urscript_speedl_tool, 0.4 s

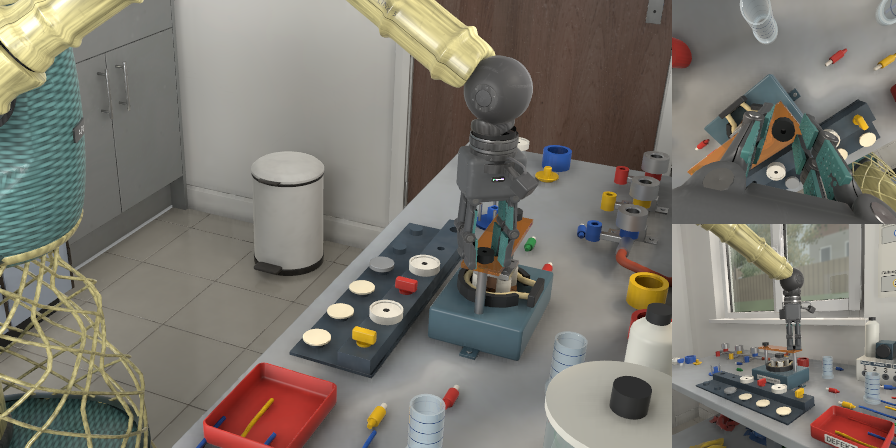R 214 587 1109, 1 100 0, -98 1 -18, 36. Camera 747, 0 45 90, 100 -1 0

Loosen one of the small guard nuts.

speedl(in_tool([0.000, -0.002, 0.000, 0.01, 0.00, 2.09]), a=5)
rq_move(173)
